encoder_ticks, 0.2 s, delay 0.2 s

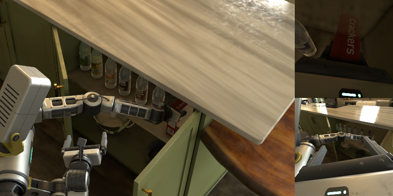R joints 79 39 -15 114 -63 77 -8, 326 -90 1010, 12 97 -22, 98 -8 19, 110. L joints 86 17 -97 29 -144 57 80, 754 374 651, 63 60 -49, 69 -72 1, 53. Torso joints 64. Camera 364 -1039 2117, 12 71 -69, 99 -10 6
2948,2496,1882,3345,1326,2922,1958,110,3022,2241,940,2381,408,2691,2956,53,64

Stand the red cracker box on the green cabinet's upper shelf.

2947,2496,1883,3346,1326,2922,1957,110,3017,2237,938,2370,403,2682,2959,47,64
